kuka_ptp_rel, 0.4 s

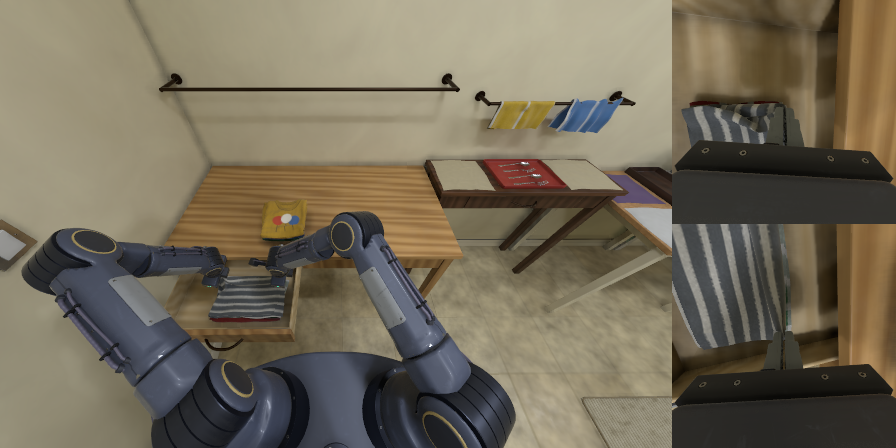R joints -32 85 14 71 -63 34 -2, 471 216 800, 24 18 -95, 97 -5 24, 3. L joints 44 53 16 98 -106 34 143, 474 465 798, 24 33 -91, 97 -9 22, 2. Torso joints 586. Base. Head 0 49. Camera 52 2 1597, 66 0 -75, 0 -100 0

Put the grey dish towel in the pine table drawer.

R: PTP_REL {A1 0.07, A2 4.72, A3 -2.36, A4 -5.17, A5 -1.45, A6 -2.01, A7 0.27}
R: GRIP(5.3)
L: PTP_REL {A1 0.29, A2 5.53, A3 0.08, A4 -4.73, A5 -5.77, A6 -1.05, A7 3.54}
L: GRIP(0.0)
